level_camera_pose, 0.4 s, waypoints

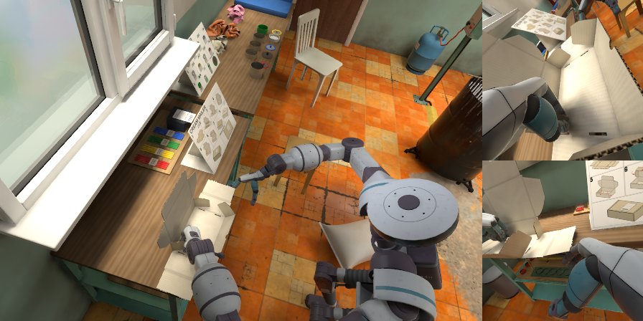R 186 1350 857, -19 71 -68, -95 5 31, 93, tips 21 1 153, 29 114 154, 6 115 154. L -70 1305 563, -31 95 -4, 16 1 -99, 0, tips 21 -44 152, 26 -60 153, 6 -62 154. Base. Camera 1328, 10 77 63, 99 -13 0
R547838464481571432405505531093t500500500i500500500m500500500 L482826391469595496516501401000t500500500i500500500m500500500 B500500500

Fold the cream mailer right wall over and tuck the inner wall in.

R541833450477571434406500533093i501501501 L482830390470595496516501401000t504473490i502516493m501508496
